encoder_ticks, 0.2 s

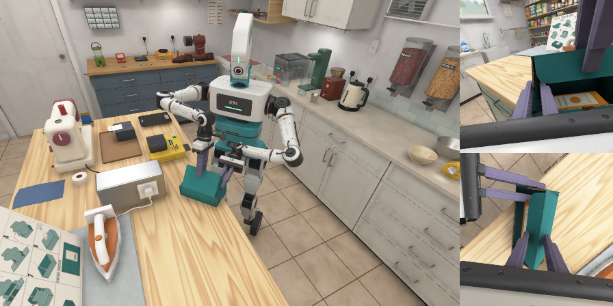R joints 99 12 -90 87 86 -89 -16, 511 -6 133, 22 0 -97, 97 1 22, 33. L joints 68 29 -111 124 -21 -101 106, 511 92 84, 98 2 -17, 2 -100 1, 16. Torso joints 397. Base. Camera 1253 421 874, -75 -29 -59, -39 92 4
3176,2189,1020,3032,3030,1037,1864,33,2819,2374,787,3460,1804,896,3256,16,397,0,0,2048

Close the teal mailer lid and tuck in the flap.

3174,2189,1019,3031,3030,1038,1864,33,2806,2370,782,3493,1786,856,3243,16,397,0,0,2048
